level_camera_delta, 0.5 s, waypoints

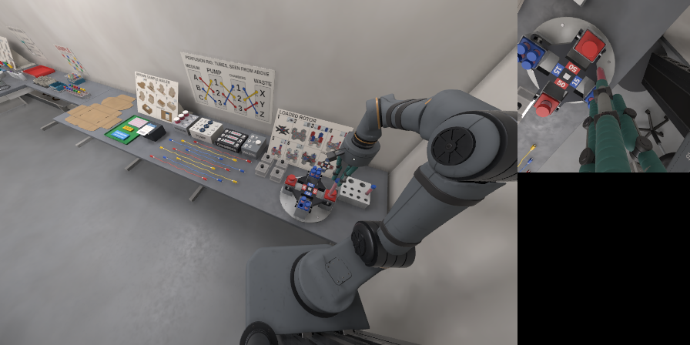R 313 550 390, 1 100 1, 83 -1 -55, 20. Base. Camera 1632, 0 79 61, 100 0 0

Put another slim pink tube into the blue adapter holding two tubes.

R416508488499500500494
